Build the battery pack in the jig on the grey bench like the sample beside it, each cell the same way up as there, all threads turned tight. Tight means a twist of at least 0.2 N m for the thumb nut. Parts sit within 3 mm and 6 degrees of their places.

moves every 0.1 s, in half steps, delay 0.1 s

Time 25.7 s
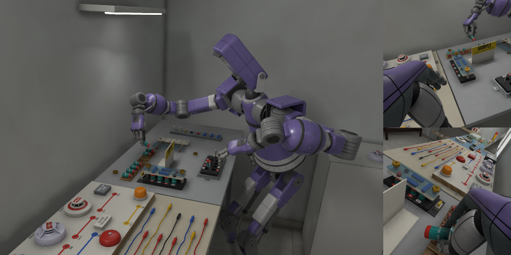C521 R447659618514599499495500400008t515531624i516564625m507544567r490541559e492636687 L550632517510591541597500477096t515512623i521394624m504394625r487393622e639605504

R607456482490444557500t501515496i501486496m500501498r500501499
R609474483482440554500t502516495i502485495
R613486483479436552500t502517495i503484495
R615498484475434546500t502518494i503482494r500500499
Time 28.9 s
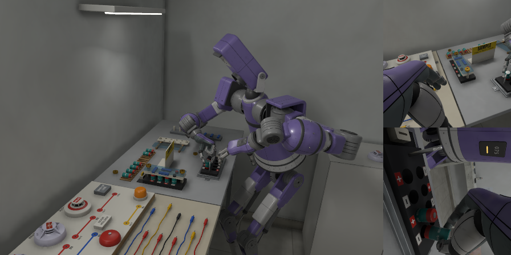C521 R528676602502573432600498501008t516531624i515564625m507545563r490543555e516657700 L550632517510591541597500477096t515512623i521394624m504394625r487393622e639605504

R499504497
R501504498
R501504498497500501500
R500504500493500501500
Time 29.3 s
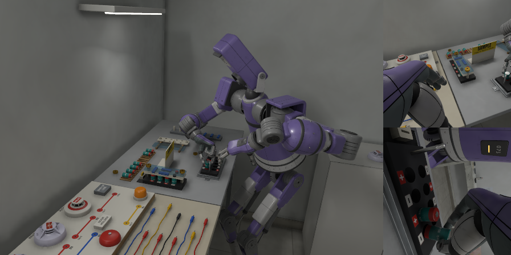C521 R528677602502573432600498501008t516531624i515564625m507545563r490543555e516658700 L550632517510591541597500477096t515512623i521394624m504394625r487393622e639605504

R499506506487500501500
R500508511480500500500
R501508512476500500500
R500508511476500500500
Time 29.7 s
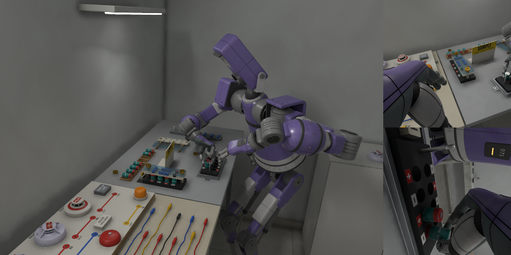C521 R528678602502567425600498501008t516531624i515564625m507545563r490543555e520657704 L550632517510591541597500477096t515512623i521394624m504394625r487393622e639605504

R500510509482500501500
R500510504487500499500
R499510502494500499500
R502508501
